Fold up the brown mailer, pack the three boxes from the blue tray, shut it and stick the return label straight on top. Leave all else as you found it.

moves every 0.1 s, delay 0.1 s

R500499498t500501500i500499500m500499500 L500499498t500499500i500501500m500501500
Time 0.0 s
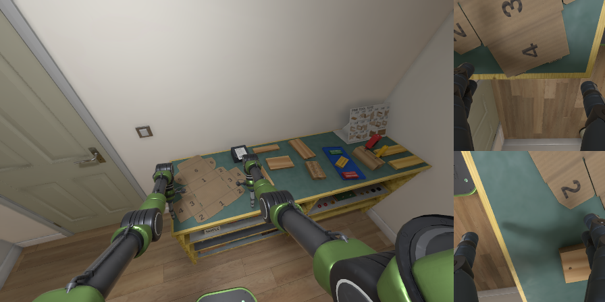C545 R530725375500600500485500599126t500425646i512574647m488574647e540639312 L421725359500600500515500401126t500575645i512426647m488426647e430639296

R497494508506505503500t500509500i500491500m500491500 L500496506506495501500t500491500i500509500m500509500
R492488525515512507500t500512500i500488500m500488500 L501492519515486504500t500488500i500512500m500512500
R488478534520521511500t500511500i500489500m500489500 L502486525521477505500t500489500i500511500m500511500
R486469534520528514500t500510499i500490499m500490499 L504480523522470506500t500489500i500511500m500511500
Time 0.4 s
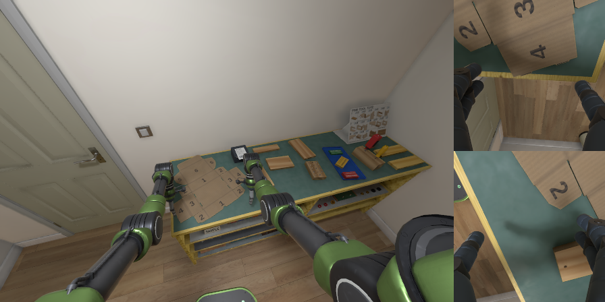C545 R529724380496600508493491599111t500435646i512563647m488563647e541640310 L421724363497600508522509403112t500565646i512436647m488436647e431641294

R486461528516532516500t500511500i500489500m500489500 L505474516520466504500t500489500i500511500m500511500
R486458522512534519500t500511500i500489500m500489500 L506471510518463502500t500489500i500511500m500511500
R485459520509535521500t500512500i500488500m500488500 L506471508516462499500t500489500i500511500m500511500
R486461522507535522500t500511500i500489500m500489500 L506472510516461497500t500489500i500511500m500511500
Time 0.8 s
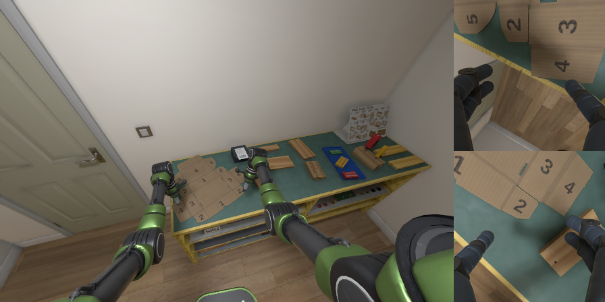C545 R524712390486595529530476592086t500448646i512551647m488551647e544646305 L422716369486595527555530422087t500553646i512449647m488449647e432649284

R485463525506535523500t500511500i500489500m500489500 L506474513516461494500t500489500i500511500m500511500
R486465528505534524500t500507500i500494500m500494500 L505476515515461492500t500489500i500511500m500511500
R486466529504533526500t500507499i500495499m500495499 L505477515514462489500t500497500i500503500m500503500
R486466528502532527500t500503500i500497500m500497500 L506478515513463487500t500488498i500510499m500510499
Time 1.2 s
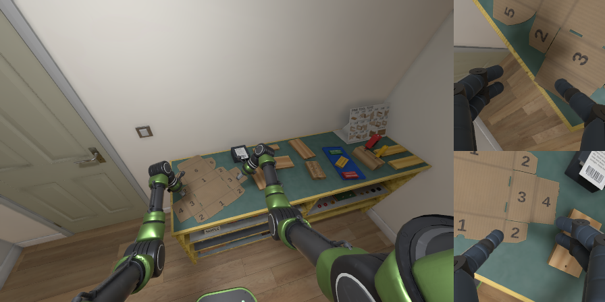C545 R519700399477588542567483572063t500459646i512540647m488540647e547648301 L424708374478591535583536458061t500540646i512461647m488461647e434654277

R487466527500530528500t500506500i500495500m500495500 L507479515512463484500t500497499i500502499m500502499
R488466525499528529500t500514498i500488499m500488499 L508479515511464482500t500489498i500509499m500509499
R491473519499521524500t500504500i500497500m500497500 L508479514510465479500t500502500i500499500m500499500
R494483511500513516500t500497500i500501500m500501500 L508478513509467477500t500503501
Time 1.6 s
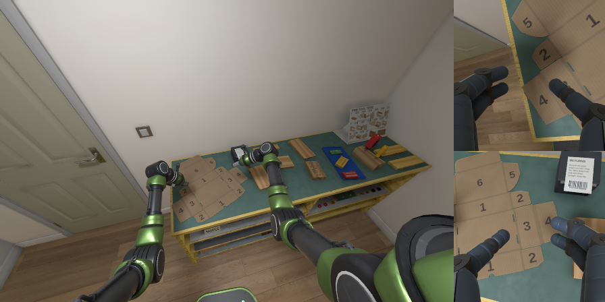C545 R514690408467579551589507545045t500469645i512532646m488532646e549649301 L426702379479590537597523499047t500532644i512468646m488468646e434655273

L509477512509468474500
L509476510508470472500
L507480507507476477500
L504487503504485485500
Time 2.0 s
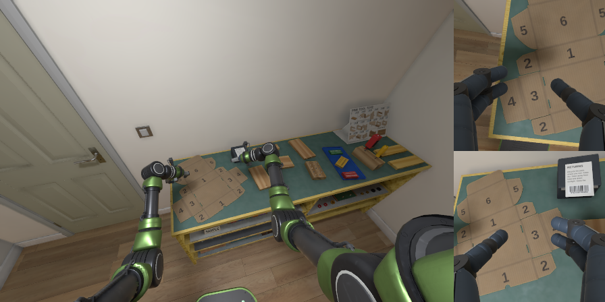C545 R513687410464576554591516538053t500464645i512535646m488535646e549649300 L429695384491591540594494535054t500536646i512465646m488465646e433657271

hold
hold
hold
L500499499
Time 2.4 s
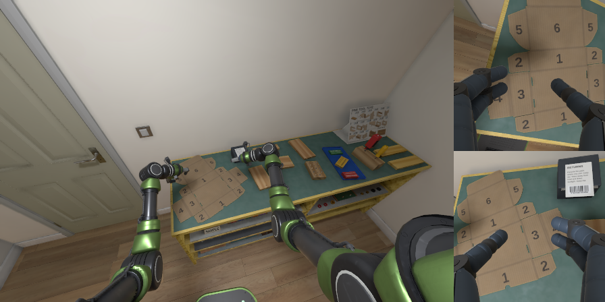C545 R513687410464576554591516538054t500464645i512535646m488535646e549649300 L430692384496591542589485543054t500536646i512465646m488465646e433657269

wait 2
R500498498 L500498498
R500498497
hold
L500499498
hold
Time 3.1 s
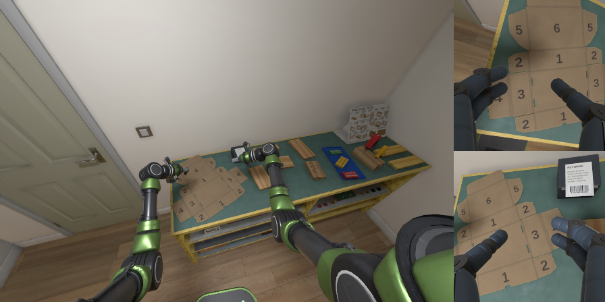C545 R513687410464576554591516538054t500464645i512535646m488535646e549650300 L430692384496591542589485543054t500536646i512465646m488465646e433657269

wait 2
B502496504
B507485515
B514471529
B521459540
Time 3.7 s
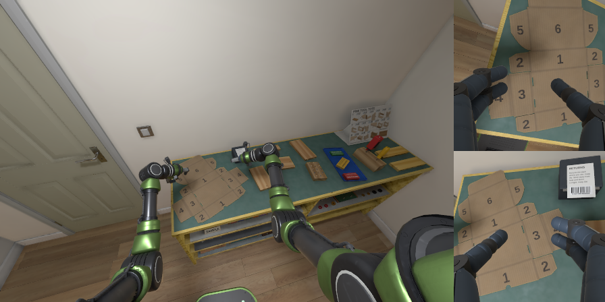C545 R514686410464576554591516538054t500464645i512535646m488535646e551650301 L431692385496591542589484543054t500536646i512465646m488465646e434657270

B526452547
B527449550
B525451548
B521459541
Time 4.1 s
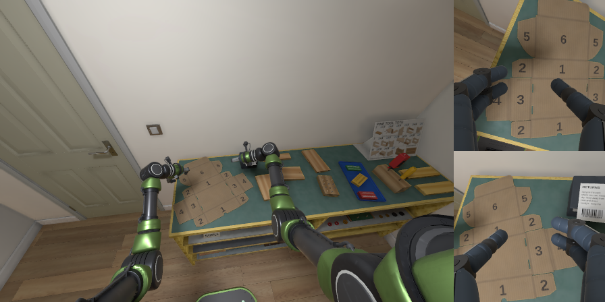C545 R514687411464576554591516538054t500464645i512535646m488535646e549649300 L430692385495591542589485543054t500536646i512465646m488465646e432657270

B515471530
B508485517
hold
hold
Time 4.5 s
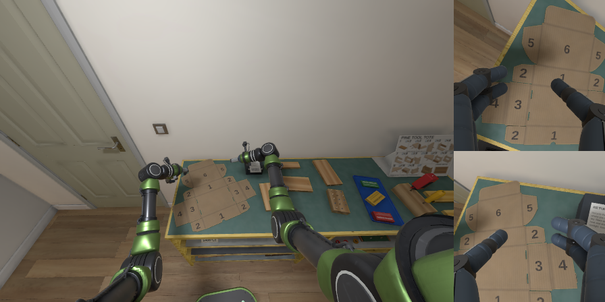C546 R512687409463576554591516538054t500464645i512535646m488535646e547650297 L429692383495591541589485543054t500536646i512465646m488465646e430657267

hold
hold
hold
hold
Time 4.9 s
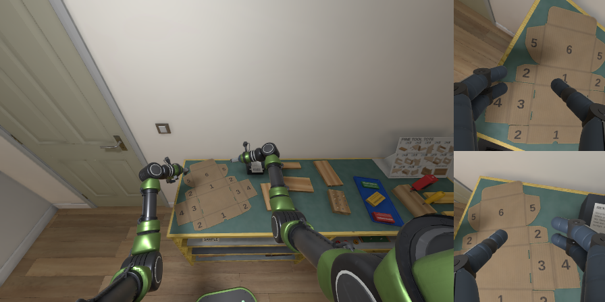C545 R514686410464576554591516538054t500464645i512535646m488535646e551650300 L431692384496591542589485543054t500536646i512465646m488465646e434658270

hold
hold
hold
hold
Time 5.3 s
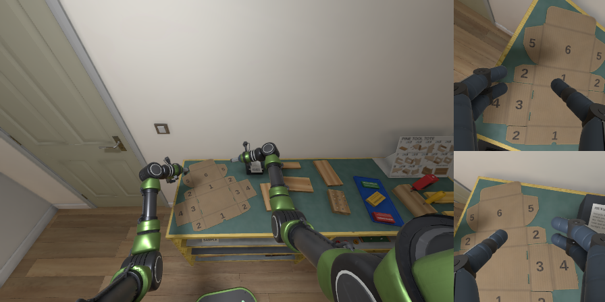C545 R513687410464576554591516538054t500464645i512535646m488535646e549650299 L430692384495591541589485543054t500536646i512465646m488465646e432657268

hold
hold
hold
R500501499 L500501499
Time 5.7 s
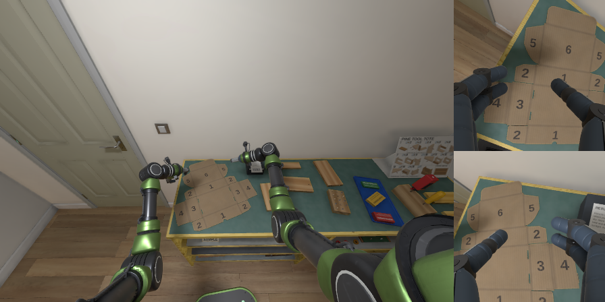C545 R513687410464576554591516538054t500464645i512535646m488535646e550650300 L430692384496591542589485543054t500536646i512465646m488465646e433657269

R500506498e500506502 L500506498e500506502
R500514498e500514502 L500514498e500514502
R500523498e500522502 L500523498e500522502
R500530499e500525502 L500530499e500526502
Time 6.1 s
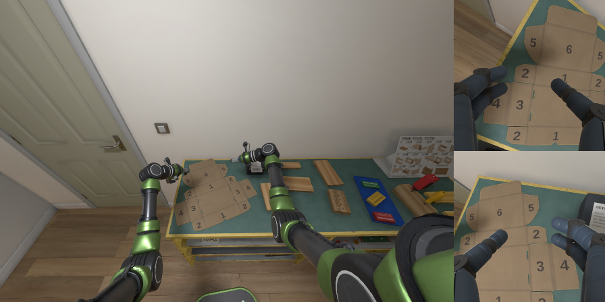C545 R513687410464576554591516538054t500464645i512535646m488535646e549650299 L430692384496591542589485543054t500536646i512465646m488465646e433658269

R500533499e500526502 L500533500e500527502
R500531499e500526502 L500532499e500527502
R500527499e500526502 L500527499e500527502
R500526498e500526502 L500527498e500527502
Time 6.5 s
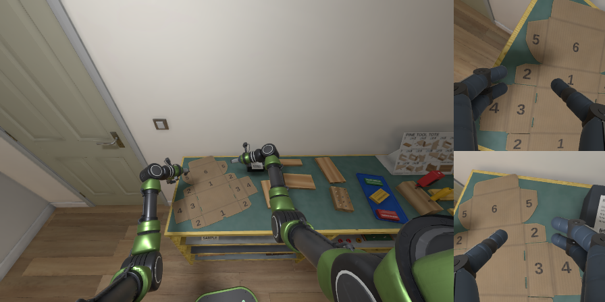C545 R513689410464576554591516538054t500464645i512535646m488535646e549650299 L430694384496591542589485543054t500536646i512465646m488465646e433657269

R500525498e500526502 L500525498e500527502
R500527498e500526502 L500527498e500527502
R500526499e500526503 L500526499e500527502
R500527499e500526503 L500527499e500527502
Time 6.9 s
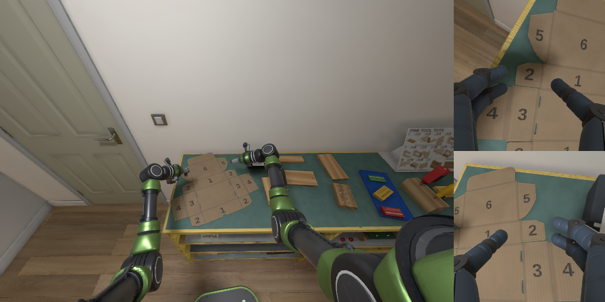C545 R513688410464576554591516538054t500464645i512535646m488535646e550650299 L430694384496591542589485543054t500536646i512465646m488465646e433658269

R500526499e500526503 L500527499e500527502
R500526499e500526502 L500526499e500527502
R500522499e500526502 L500523499e500527503
R500516499e500522502 L500516499e499523503
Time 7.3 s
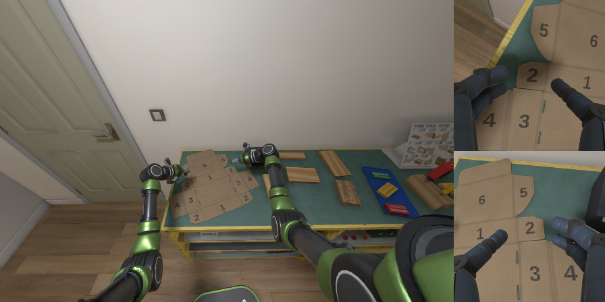C545 R513688410464576554591516538054t500464645i512535646m488535646e549650299 L430694384496591542589485543054t500536646i512465646m488465646e433658269

hold
hold
hold
hold
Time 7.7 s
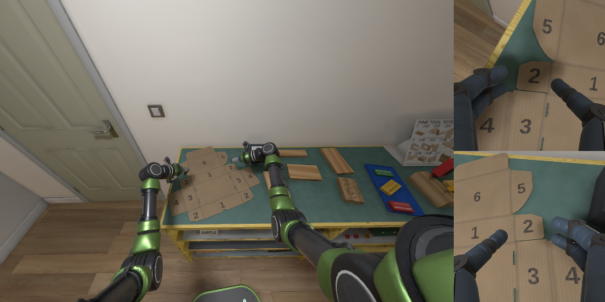C545 R513686410464576554591516538054t500464645i512535646m488535646e549650299 L430692384496591542589485543054t500536646i512465646m488465646e433657269

R495515513 L498506501
R491532525500501500500 L496515503500501500500
R488548526 L498531505
R488554516 L502543506
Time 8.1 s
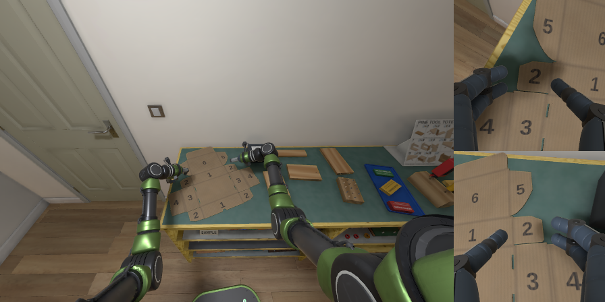C545 R512690414464576554591516538054t500464645i512535646m488535646e549647304 L430693385496591542589485543054t500536646i512465646m488465646e432657270

R490548504 L505543503
R494536496 L506534499501500500500
R496522490 L508522494
R497512486 L511513491
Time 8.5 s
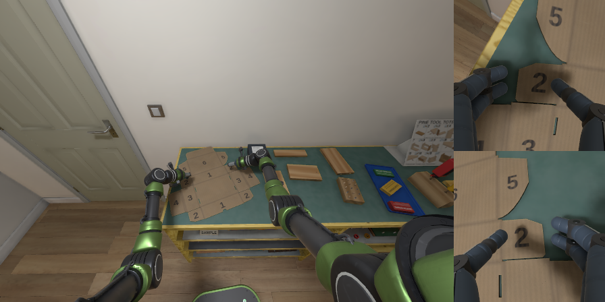C545 R509706417464576554591516538054t500464645i512535646m488535646e548641310 L431706386496591542590485542054t500536646i512465646m488465646e433657269

R497506480 L514506489
R498504474500501500500 L515504486500501500500
R501504465499504500500 L512504481500503500500
R505504457499506500500 L509504476499506499500
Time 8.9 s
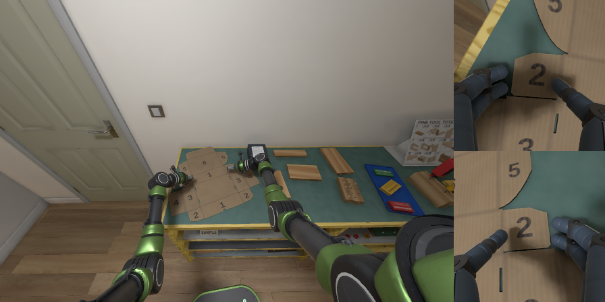C545 R508708413464575555591515538054t500464645i512535646m488535646e547646306 L434709384495590543590485542054t500536646i512465646m488466646e434658268

R508503450499508500500m500501501 L506504473499508499500m500498502
R510503447499509501500 L505504471499509499500
R510503446498509501500 L505504471500509499500
R510504446498510501500 L505504471500509499500m500497502
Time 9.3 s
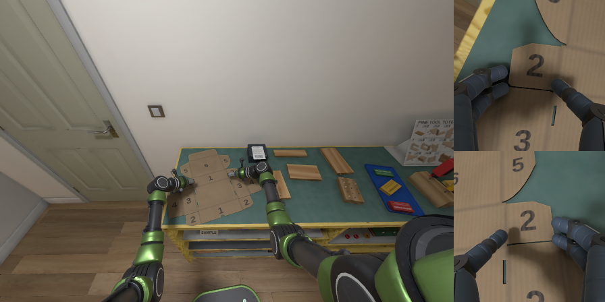C545 R510708400469575558594514531054t500464645i512535646m488536646e548657287 L436709377498590543593485535053t500536646i512465646m488467646e435661262

R509504447498510501500m500499501 L505504472499509499500
R509504446499510501500 L505504472499509499500m500496502
R509504446499509501500 L506505471499509499500m500496501
R508504446499509502500 L506505470499509499500m500496501
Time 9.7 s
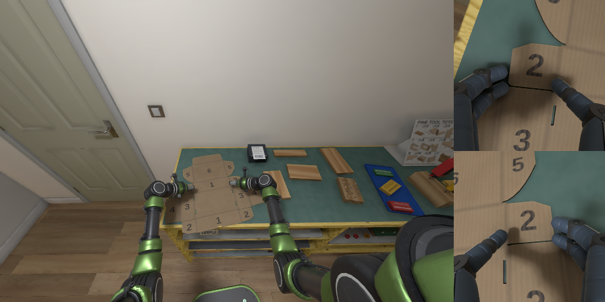C545 R513708385476576561597514521054t500464645i512535646m488536647e548664268 L438709369502590543596486525053t500536646i512465646m488466647e435663256

R508504446499509502500 L507505469499509498500m500496501
R507504446499509502500 L507505469499508498500m500496501
R507504446498509501500 L507505469499508498500
R506504449498508501500 L507505470499508499500
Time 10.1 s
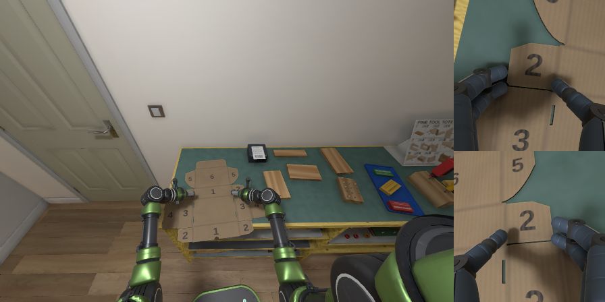C545 R516708369481575563598515512054t500464645i512535646m488534647e549666249 L439708361506590542598486516054t500536646i512465646m488464647e436664250

R505504462 L505505477
R503504477m500501500 Lm500498501
R501504489499502501500 L502505493
Rm500502500 Lm500499501
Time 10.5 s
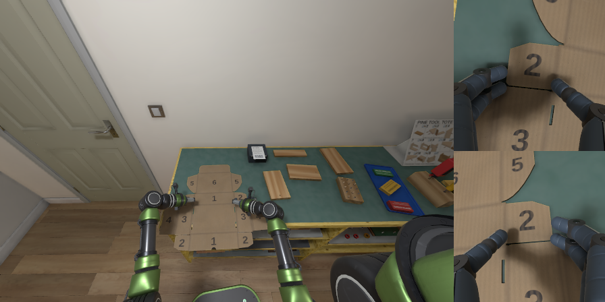C545 R518708357485576564599515505053t500464645i512535646m488534647e550665236 L441709354509590542599486509055t500536646i512465646m488464647e437665246

hold
L501505497499500498500
Rm500503501
Rm500504501 Lm500500501
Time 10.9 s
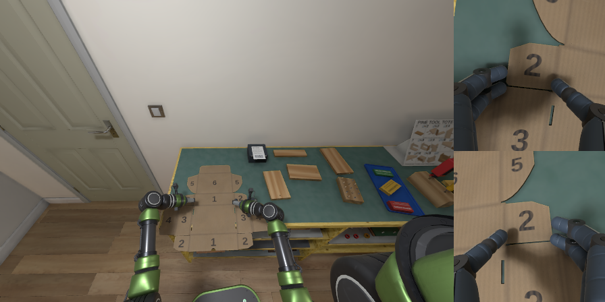C545 R518708356486575564599515504053t500464645i512535646m488533646e550665235 L441709354509590542599486508055t500536646i512465646m488464647e437665245

R501498499 L500499498
R503488501 L498489499
R504477510498499504500m500504501 L503479498499500500500
R502469524496498508500m500502500 L513472494500500502500m500501500
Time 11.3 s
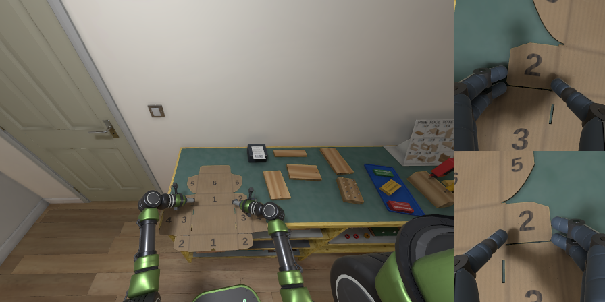C545 R519707356486576563599515504054t500464645i512535646m488536647e550665235 L441707353510591541599485508055t500536646i512465646m488464647e437665245

R497471540492496514500m500499499 L531475486500501506500m500501499
R492478557489495520500 L550486476501502508500
R490484569487496526500 L561495470502502510500
R490489576487498529500m500499500 L565500468503502510500
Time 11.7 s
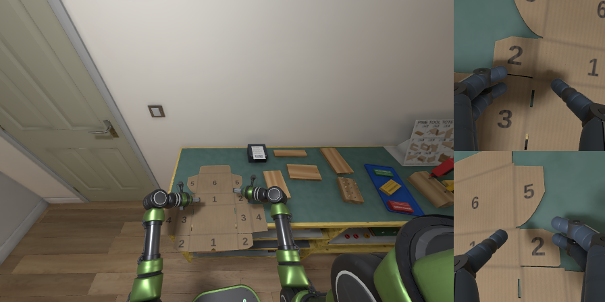C545 R517699369471578556595531506054t500464645i512535646m488536646e549666249 L451701349505591541599492507054t500536646i512465646m488465647e439665242

R490492578487500531500 L553501472503502508500
R490496577488502531500 L533500481
R491499571490504529500 L515500490
R493501561492505524500
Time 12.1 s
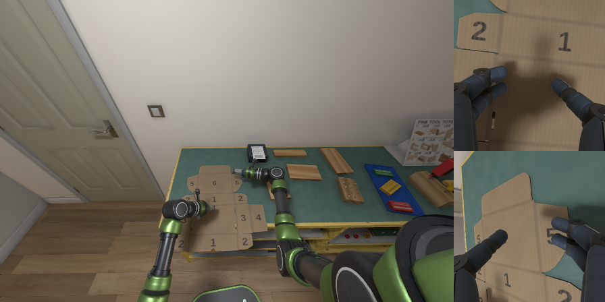C545 R513697393445571545579561500054t500464645i512535646m488535646e551660279 L466701341497590543600500505054t500536646i512465646m488465647e440666232

R494501551494506520500
R495501544495505518500
R497501532497505514500
R499500519
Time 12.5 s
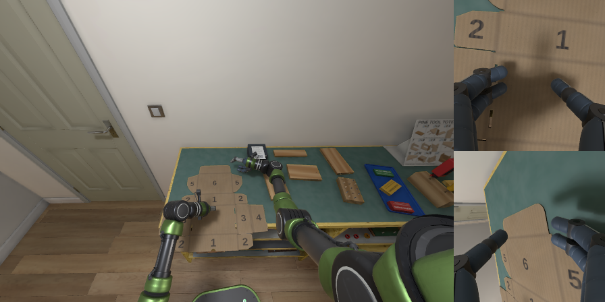C545 R511697410432559543562578491054t500464645i512535646m488535646e553649301 L467701340498590543600500505054t500536646i512465646m488465647e440666230

R500500506499502503500
hold
hold
R499500498
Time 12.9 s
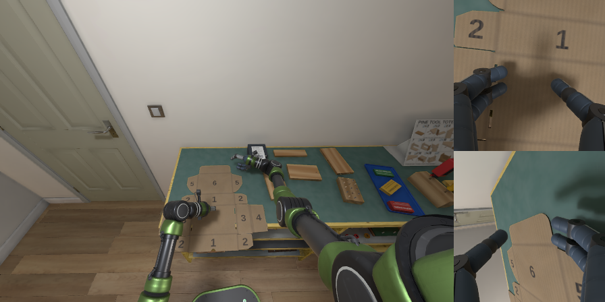C545 R511697414430556544558581489054t500464645i512535646m488535646e554642309 L467701340498590543600500505054t500536646i512465646m488465647e440666230

hold
hold
hold
hold
hold
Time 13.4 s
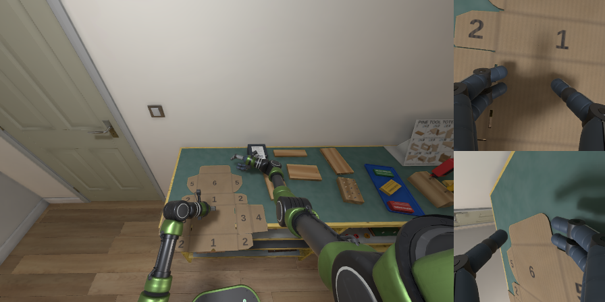C545 R511697414430556544558581489054t500464645i512535646m488535646e554642309 L467701340498590543600500505054t500536646i512465646m488465647e440666230

B494499500
B481498498
L500499498501500500500 B465497497
B453495496
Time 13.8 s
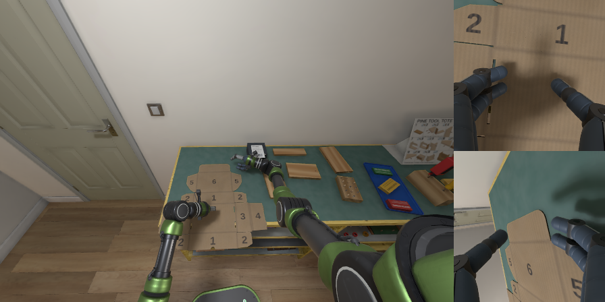C546 R511698412430557544558580488054t500464645i512535646m488535646e554642308 L467701339498590543600500505054t500536646i512465646m488465647e440666229

B446494496
B447495496
B456496496
B470497497
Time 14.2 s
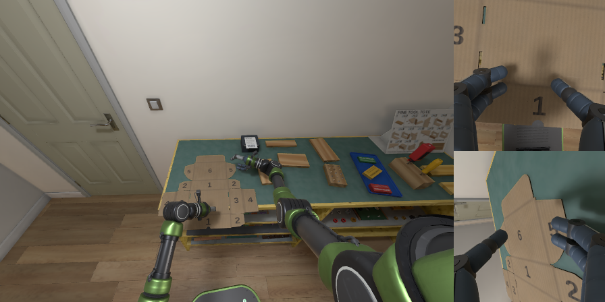C545 R510697414430556544558581489054t500464645i512535646m488535646e552643313 L466700341498589545600500505054t500536646i512465646m488465647e438666234

B487498499
hold
hold
hold
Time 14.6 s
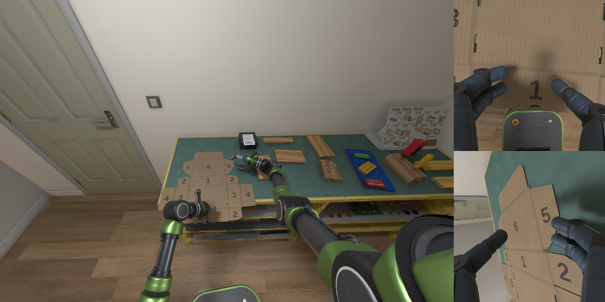C545 R510697414430556544558581489054t500464645i512535646m488535646e554642310 L467701341498590544600500505054t500536646i512465646m488465647e440666231

hold
hold
hold
hold
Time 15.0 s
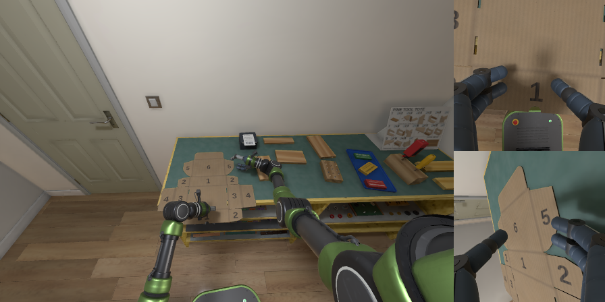C545 R511697414430556544558581489054t500464645i512535646m488535646e554643309 L467701340498590544600500505054t500536646i512465646m488465647e440666231

hold
hold
hold
hold
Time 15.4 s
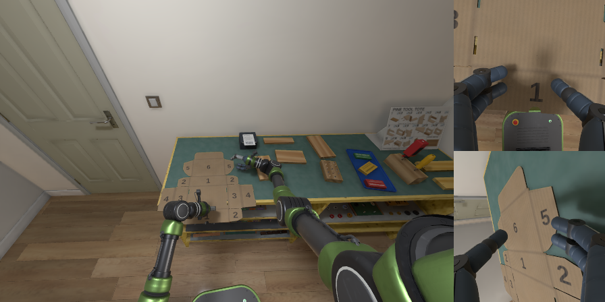C545 R511698414430557544558581489054t500464645i512535646m488535646e554642309 L467701340498590544600500505054t500536646i512465646m488465647e440666230

hold
R500497497 L504512495
R501497496 L508525492
L509531492
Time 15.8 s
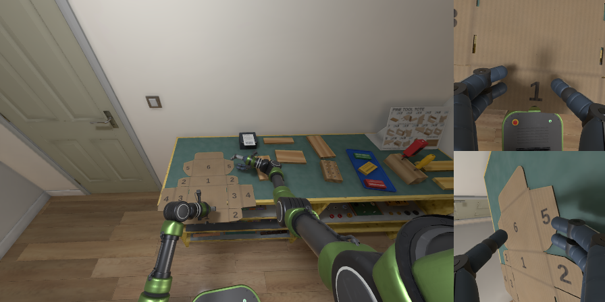C545 R511697414430557544558581489054t500464645i512535646m488535646e554643309 L467703340498590544600500505054t500536646i512465646m488465647e440666230

L507528494
L503522496
L501519498
L500516499m500501500
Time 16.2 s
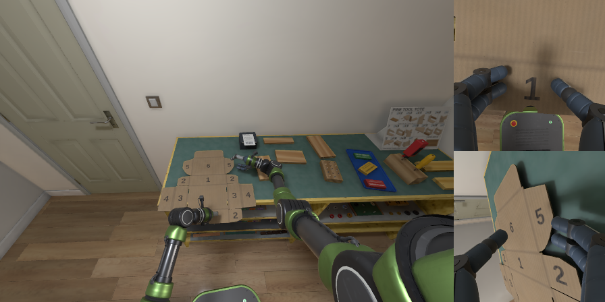C545 R511697413430557544558580489054t500464645i512535646m488535646e554644308 L469711339498590544600500505054t500536646i512465646m488464646e439666228

R497499498 L500512499
R489499497 L500507499
R478499496
R470499495500499500500
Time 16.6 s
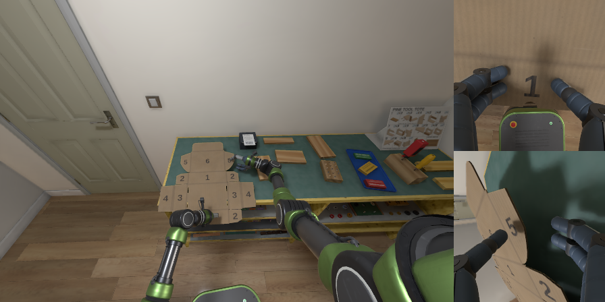C545 R509697413430557544558581489054t500464645i512535646m488535646e553644307 L470715338498590544600500505054t500536646i512465646m488465646e439666227

R467499495
R466499494
R468499495500499500500 L500499499
R476499495 L500493499
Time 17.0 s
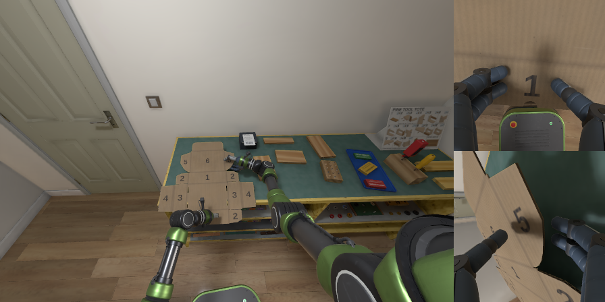C545 R499697412430557543558580489054t500464645i512535646m488535646e550645306 L470715338498590544600500505054t500536646i512465646m488465646e439666227

L500486499
L499480500500500500500
L497478504499500501500
R500499499 L489478519496501502500
